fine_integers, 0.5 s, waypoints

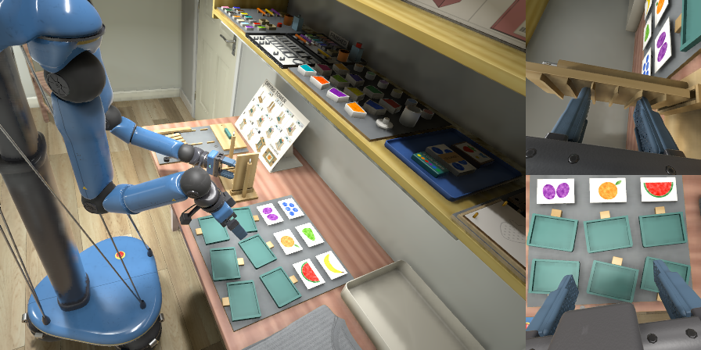R 420 -380 209, 53 0 -85, 19 -98 12, 94. L 563 -53 114, 74 -67 0, 1 0 -100, 52. Base. Camera 133 -960 954, 40 66 -64, 91 -39 17
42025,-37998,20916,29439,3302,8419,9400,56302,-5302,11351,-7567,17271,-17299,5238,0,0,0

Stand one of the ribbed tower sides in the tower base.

41997,-37987,20926,29435,3302,8424,9400,56224,-5290,8864,-7570,17259,-17309,4400,0,0,0
